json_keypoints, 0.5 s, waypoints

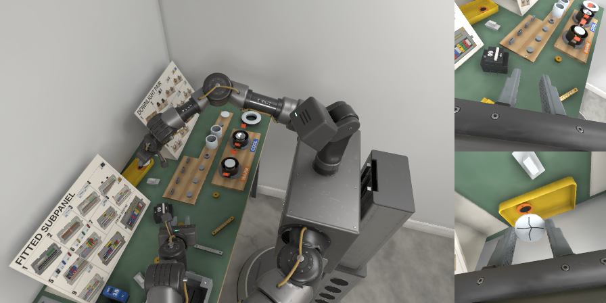R 733 -101 101, 51 -9 -85, 25 97 4, 45. L 450 146 160, 30 -78 -54, -93 -36 0, 30. Base. Camera 148 536 1024, 21 -63 -75, -95 -30 -2
{"right": {"points": [671.8, -89.8, 203.5, 725.2, -132.5, 99.6, 741.3, -69.4, 102.4]}, "left": {"points": [413.1, 239.4, 225.3, 426.3, 136.6, 159.9, 472.8, 154.6, 160.0]}, "base": [0.0, 0.0, 0.000]}

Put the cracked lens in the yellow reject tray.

{"right": {"points": [705.2, -58.4, 197.7, 770.9, -96.6, 99.6, 777.1, -34.2, 99.6]}, "left": {"points": [413.2, 239.5, 225.5, 426.3, 136.7, 160.1, 472.8, 154.7, 160.2]}, "base": [0.1, 0.0, 0.000]}
